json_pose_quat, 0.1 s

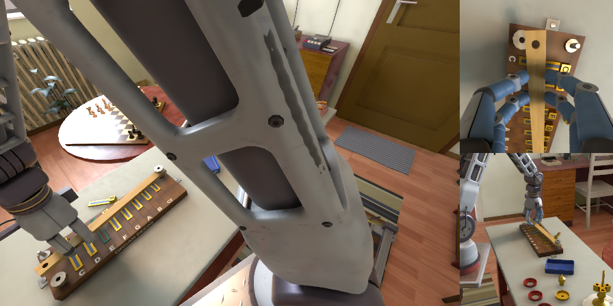R 635 355 72, -4 7 -100, 88 47 0, 17, tips 18 -16 146, 18 17 146, -18 17 146, -18 -16 146. Base. Camera 312 147 514, 60 -37 -71, -53 -85 0
{"arm": {"position": [0.635, 0.355, 0.072], "rotation": [0.035, -0.515, -0.856, -0.020], "gripper": 0.017, "thumb": [0.018, -0.016, 0.146], "index": [0.018, 0.017, 0.146], "middle": [-0.018, 0.017, 0.146], "ring": [-0.018, -0.016, 0.146]}, "base": [0.000, 0.000, 0.000]}

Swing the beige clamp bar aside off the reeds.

{"arm": {"position": [0.602, 0.334, 0.070], "rotation": [0.032, -0.451, -0.892, -0.013], "gripper": 0.003, "thumb": [0.018, 0.010, 0.132], "index": [0.018, -0.021, 0.123], "middle": [-0.018, -0.021, 0.124], "ring": [-0.018, 0.020, 0.125]}, "base": [0.000, 0.000, -0.001]}
